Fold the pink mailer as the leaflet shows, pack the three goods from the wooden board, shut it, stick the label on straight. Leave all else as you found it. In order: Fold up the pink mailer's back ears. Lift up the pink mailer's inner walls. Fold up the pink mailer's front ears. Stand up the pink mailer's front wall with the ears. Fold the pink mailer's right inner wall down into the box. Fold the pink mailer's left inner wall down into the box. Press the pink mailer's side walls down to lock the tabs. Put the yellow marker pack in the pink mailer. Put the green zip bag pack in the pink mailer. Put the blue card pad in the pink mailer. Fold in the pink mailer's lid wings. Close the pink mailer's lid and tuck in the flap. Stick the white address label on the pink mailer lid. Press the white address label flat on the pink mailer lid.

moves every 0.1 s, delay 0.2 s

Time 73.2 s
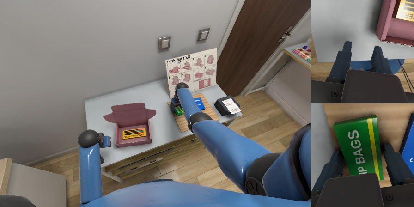C556 R539716385500600499590500543068e545626311 L430690310497598521599500514035e447649221 E492556

hold
R500499500500500500497
hold
R500499500500500500497
R500500500
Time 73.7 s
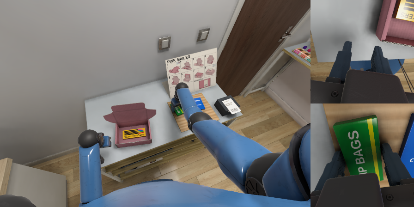C556 R539716385500600499590500543063e545626312 L430690310497598521599500514035e447649221 E492556

R500500500500500500497
hold
R500500500500500500497
hold
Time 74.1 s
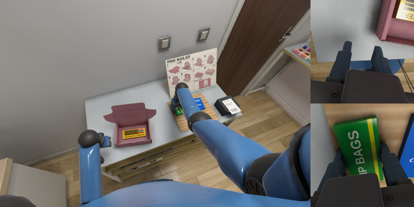C556 R539716385500600499590500543057e545626312 L430690310497598521599500514035e447649221 E492556

R500500500500500500497
hold
R500499500
R500497500
R500493499
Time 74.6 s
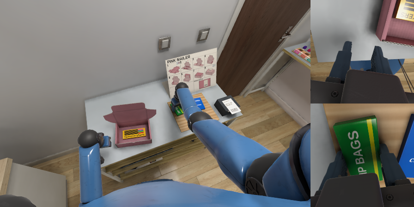C556 R539715385500600499590500543054e545626312 L430690310497598521599500514035e447649221 E492556

R499487498500499500500
R498481495500498500500
R494475488500495500500
R490471479500491500500
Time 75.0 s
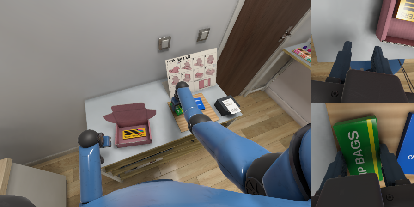C556 R539712385500600499590500543054e545628309 L430690309497598521599500514035e447649220 E492556

R484471468500483500500
R479475458500475500500
R475484450500467500500
R472491445499462500500
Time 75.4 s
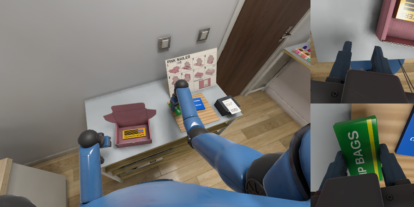C556 R533699373500600500579500561054e544640291 L430690310497598521599500514035e446649220 E492556

R470494445499460500500
R468495448499462500500
R461497459499469500500
R454498472500476500500
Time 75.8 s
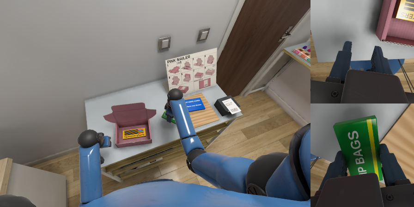C556 R523695353500600500541499591054e543646276 L431690310497598521599500514035e447649221 E492556

R447500485500484501500
R441502493500489501500
R439501497501491500500
R440501497501492500500
